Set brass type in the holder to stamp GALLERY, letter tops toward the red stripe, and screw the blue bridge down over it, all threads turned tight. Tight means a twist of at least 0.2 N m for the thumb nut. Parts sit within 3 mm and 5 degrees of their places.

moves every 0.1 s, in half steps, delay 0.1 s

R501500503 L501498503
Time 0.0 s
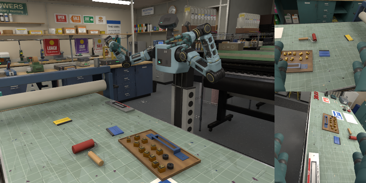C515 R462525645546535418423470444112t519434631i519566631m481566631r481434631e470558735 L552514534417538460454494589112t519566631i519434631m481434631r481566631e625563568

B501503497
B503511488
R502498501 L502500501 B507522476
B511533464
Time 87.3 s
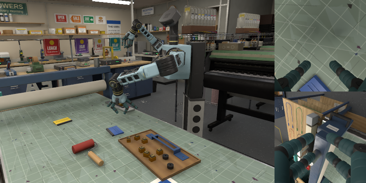C515 R470518710448582523564556447018t519483631i519517631m481517631r481483631e546519736 L472610536504592540599501488112t519592615i519408615m481476631r481524631e534535488

L530500362512382502500
L530500362511382504500
L529500363512380507500
L529500363509382509500e615498515
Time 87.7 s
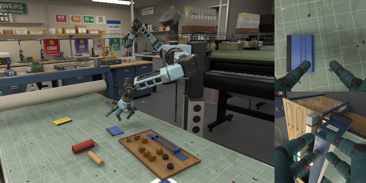C515 R470518710448582523564556447018t519483631i519517631m481517631r481483631e546519736 L476610512473588539583501556112t519592615i519408615m481476631r481524631e560536483

L528500365508382511500e601496519
L528500369505384512500e582494520
L526502377504390514500e558490518
L520514401501412510500
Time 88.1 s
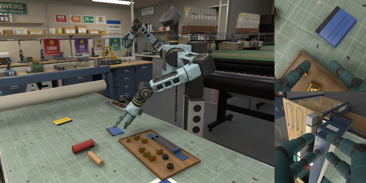C515 R470518710448582523564556447018t519483631i519517631m481517631r481483631e546519736 L480610488448584514527500596112t519592615i519408615m481476631r481524631e578535486

L512524432500438509500
L506524464498466504500
L503514486
hold
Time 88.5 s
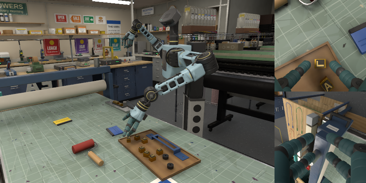C515 R470518710448582523564556447018t519483631i519517631m481517631r481483631e546519736 L482614476443582495491500600112t519592615i519408615m481476631r481524631e582534487

hold
hold
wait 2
L501498503
L500498504
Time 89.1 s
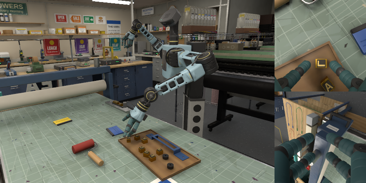C515 R470518710448582523564556447018t519483631i519517631m481517631r481483631e546519736 L482614475443582494491500600112t519592615i519408615m481476631r481524631e581534487

hold
hold
hold
L503506499
L503514499
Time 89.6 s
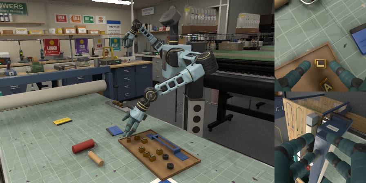C515 R470518710448582523564556447018t519483631i519517631m481517631r481483631e546519736 L482614476443582494491500600112t519592615i519408615m481476631r481524631e581534487

L503528499
L502536501
L502536501
L502528501
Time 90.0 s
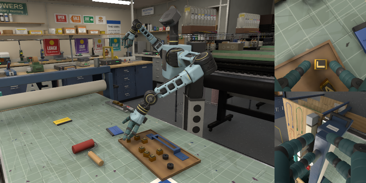C515 R470518710448582523564556447018t519483631i519517631m481517631r481483631e546519736 L482619476443582494491500600112t519592615i519408615m481476631r481524631e579534486

hold
hold
hold
hold
Lm500507501r500493500
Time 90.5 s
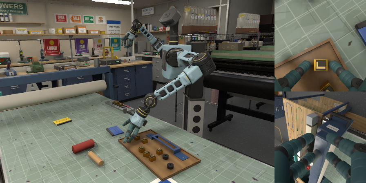C515 R470518710448582523564556447018t519483631i519517631m481517631r481483631e546519736 L482622476443582494491500600112t519592615i519408615m481476631r481524631e577535486

L502500501
Lm500507500
Lr500495500
Lm500506499r500493499
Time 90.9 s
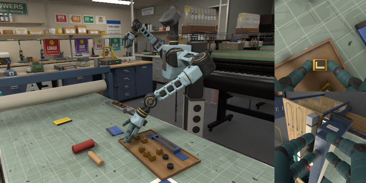C515 R470518710448582523564556447018t519483631i519517631m481517631r481483631e546519736 L482622476443582494491500600112t519592615i519408615m481480632r481519632e577535486

Lm500508498r500491498
Lm500510497r500489497
Lm500512496r500488496
hold
Lr500489496
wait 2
L502488501
L502474501
